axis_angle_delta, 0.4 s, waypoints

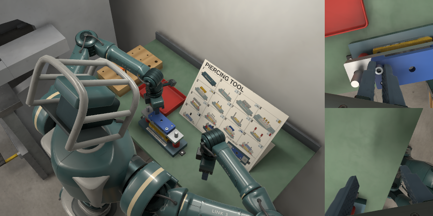R 301 -250 153, 1 0 -100, -92 -40 0, 66. L 391 86 130, 1 0 -100, -54 -84 0, 12. Base. Camera -148 -455 1160, 44 41 -80, 66 -75 -2

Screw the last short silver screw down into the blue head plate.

right position: 0.0 0.0 0.0
left position: 0.0 0.0 0.0; rotation: 0.01 0.00 -1.00 33.1; gripper: 2.7
base: 0.0 0.0 0.0
